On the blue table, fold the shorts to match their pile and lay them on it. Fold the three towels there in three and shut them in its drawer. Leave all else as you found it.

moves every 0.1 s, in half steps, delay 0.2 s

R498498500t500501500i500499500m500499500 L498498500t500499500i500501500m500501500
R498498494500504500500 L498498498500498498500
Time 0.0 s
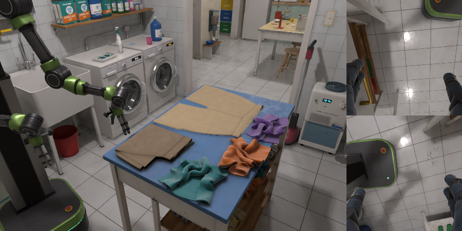C530 R333692494500600500570500429126t500425646i512574647m488574647e261617488 L417693558500600500430500571126t500575645i512426647m488426647e347614561

R498496486498510498500 L498496494498492494500
R497494474496518496500t500502501i500499501m500499501 L500494488496486490500t500497501i500502501m500502501
R497492460494526494500t500507503i500495502m500495502 L501494480492480486500t500493503i500505502m500505502
R496488450492534494500t500504501i500497501m500497501 L501492476491474482500t500496501i500503501m500503501
R496486442492540494500t500513504i500490503m500490503 L499490472491468480500t500488504i500509503m500509503
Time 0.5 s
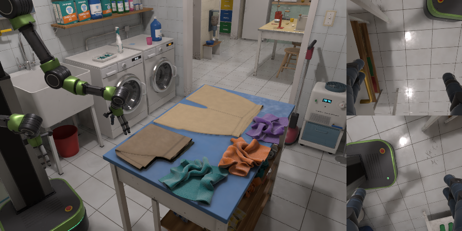C530 R333692492501600499567499426126t500427646i512573647m488573647e260617487 L417692557502600499427502569126t500574646i512427647m488427647e346615561

R494484438492544494500t500500498i500499499m500499499 L499488472489466478500t500500498i500502499m500502499
R494484436492546492500t500498497i500500498m500500498 L499486472489464480500t500501497
R492484438492546492500t500496497 L497486472489464482500t500503497i500499498m500499498
R490484438492546494500t500501499i500499499m500499499 L499484472487462484500i500498499m500498499
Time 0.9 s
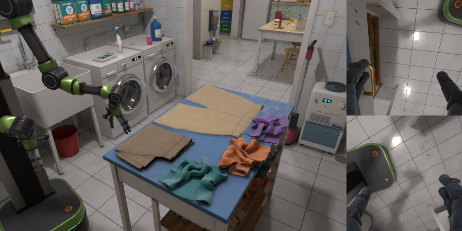C530 R333690482504600494547493412114t500435648i512566649m488566649e254618486 L418691552515599495417515553114t500566648i512434648m488434648e340616562

R488482440492546494500t500503499i500497499m500497499 L495484472487462484500t500489503i500508502m500508502
R486480439494546494500t500505501i500497501m500497501 L495482474487462484500t500496500i500503500m500503500
R484480441494546494500t500515502i500489502m500489502 L491482476486464486500t500498499i500502499m500502499
R482478443496546494500t500503500i500498500m500498500 L489478476486464490500t500501498i500500498m500500498
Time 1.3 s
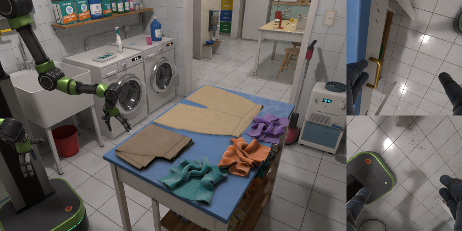C530 R331687471505599489522488403112t500435646i512564647m488564647e250619485 L418689547526596493410527533109t500562647i512436648m488436648e335618563

R478478445496546494500t500509501i500492501m500492501 L487478478486464492500t500498499i500502499m500502499
R478478445498546494500t500497498i500501498m500501498 L485476475484462493500t500497500i500502500m500502500
R476478445498548494500t500499499i500499499m500499499 L483476477484462493500t500486502i500510502m500510502
R476476447498548494500t500499499i500502499m500502499 L483474475484462493500t500497500i500504500m500504500
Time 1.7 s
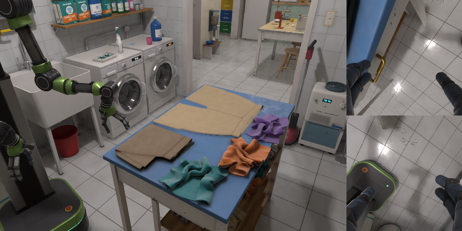C530 R329684463505599486499486401099t500443647i512559648m488559648e246619486 L417686544533594493407534514106t500562645i512438647m488438647e331618564

R474474451498546494500t500511501i500493501m500493501 L481474475484464495500t500499499i500503499m500503499
R472474453498546492500t500503500i500498500m500498500 L479472475484464499500t500501499i500499499m500499499
R472474455500546492500t500511500i500490500m500490500 L475472477482464501500t500489500i500506500m500506500
R470472455500546492500t500498499i500499499m500499499 L473470477482464503500t500497500i500503500m500503500
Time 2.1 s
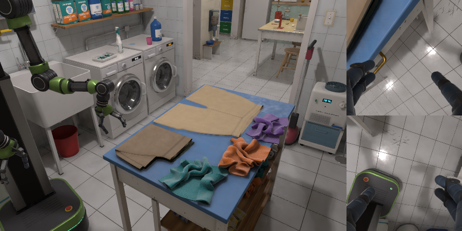C530 R325680454504599484472486405095t500445646i512557647m488557647e242620487 L415682540538592492408537491094t500555646i512444647m488444647e326619565

R469472457502546492500t500499499i500501499m500501499 L471470477482464503500t500490500i500510500m500510500
R469470457502546492500t500498499i500501499m500501499 L469470477482464503500t500501500i500501500m500501500
R469470459502546492500t500502500i500498500m500498500 L467468477482464505500t500500499i500501500m500501500
R469468461502546492500t500509500i500493500m500493500 L463468477482466509500t500502500i500501500m500501500
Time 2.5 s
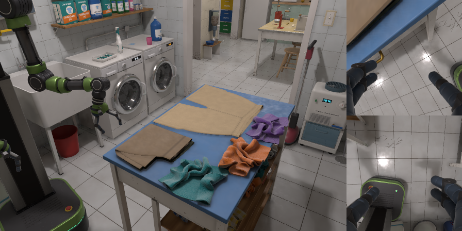C530 R321676446504599484447489416086t500449646i512552647m488552647e238620489 L411677536539592491412534468083t500549646i512449647m488449647e321620566

R467468463504546490500t500502500i500498500m500498500 L461466477482468511500t500497500
R465468465504546490500t500510499i500492500m500492500 L459466477482468511500t500492500i500505500m500505500
R465466467504546490500t500499500i500497500m500497500 L457464477480468513500t500498500i500501500m500501500
R465464469504546490500t500505500i500496500m500496500 L455462474479468515500t500492500i500508500m500508500
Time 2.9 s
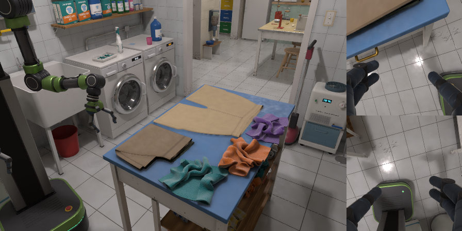C530 R316671440505599485427493432077t500454646i512549647m488549647e234620492 L405672532536593490419526448080t500548646i512451647m488451647e316620567

R465464469504546488500t500498500i500498500m500498500 L453460474479470517500t500501500i500504500m500504500
R467464471506544486500t500501500i500499500m500499500 L451458474481472519500t500495500
R469464473506542486500t500502500i500498500m500498500 L451460476481474519500t500501500i500501500m500501500
R471466477504538488500t500507500i500496500m500496500 L453462476483476517500
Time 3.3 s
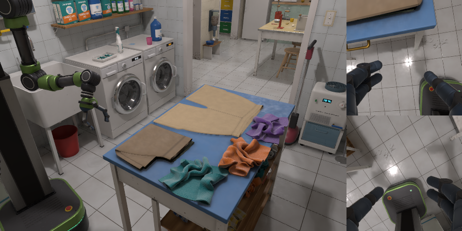C530 R310665433508599486410501457070t500457645i512544647m488544647e231619496 L397665527530594485429512430068t500542646i512457647m488457647e309619569

R475470481504532490500t500502500i500498500m500498500 L459468481486480514500i500502500m500502500
R478478487502526494500t500498500i500498500m500498500 L468474485488484512500
R486484492502516496500t500497500 L478484491
R492492496 L488490496
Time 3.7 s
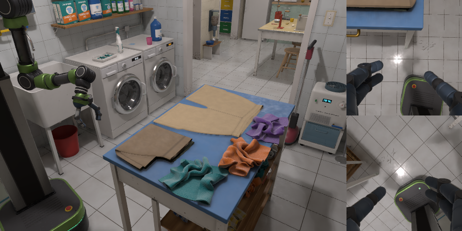C530 R306660430511599488403508475063t500461645i512542647m488542647e230619499 L391660523524595481438500422067t500542646i512458647m488458647e305619570

hold
hold
hold
hold
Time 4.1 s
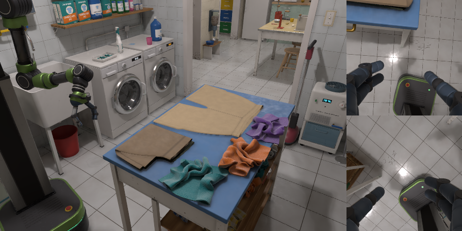C530 R305658428512599488402510482066t500458645i512541647m488541647e229619500 L388658522522595478441495419066t500542646i512459647m488459647e304619570

hold
R496498502 L498498504
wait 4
B502504502
B504510506
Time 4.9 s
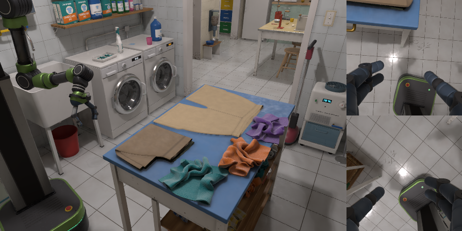C530 R304658429512599488402510482065t500458645i512541647m488541647e229619500 L388658522522595478441495419066t500542646i512459647m488459647e304619570

L500500502 B507518511
B509525516
R506498506 B512532520
B514538524
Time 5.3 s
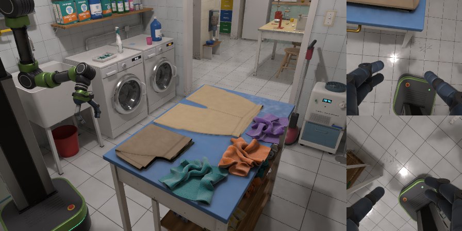C530 R313658432513599489403510479065t500458645i512541647m488541647e237619502 L394658528523595479444495418066t500542646i512459647m488459647e309619574

B516545527
B517550531
B519555534
B520559537
